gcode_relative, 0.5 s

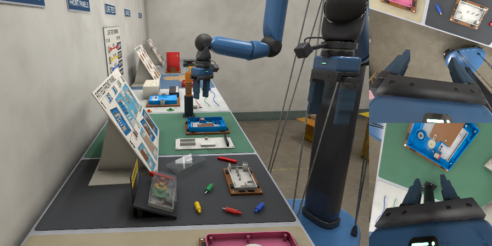R 418 -279 922, 5 -2 -100, 96 27 4, 47. L 493 404 1031, 11 5 -99, -34 -94 -8, 94. Base. Camera 1050 813 1227, -42 -85 -32, -89 45 -2

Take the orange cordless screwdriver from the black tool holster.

T1 G91 G1 X-30.8 Y-59.5 Z52.8 A-3.0 B0.8 C32.3 S46.7
